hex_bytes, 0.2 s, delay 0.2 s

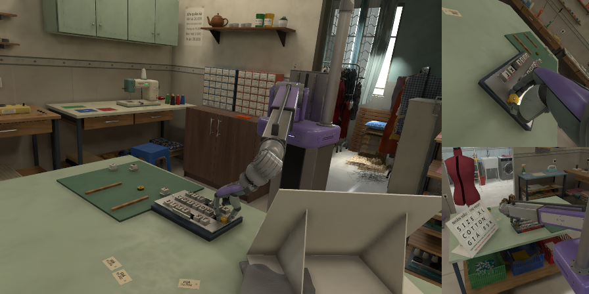R 49 473 864, -1 100 0, -88 0 48, 15, tips 9 34 120, 24 62 122, 6 66 122, -8 28 64, -17 31 56. Base. Camera 518, 2 27 96, 100 -8 0

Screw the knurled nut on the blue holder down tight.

7FF8007F47FD804706FAB75D6D888182788D82780A89883E8027FF820800800800800800800
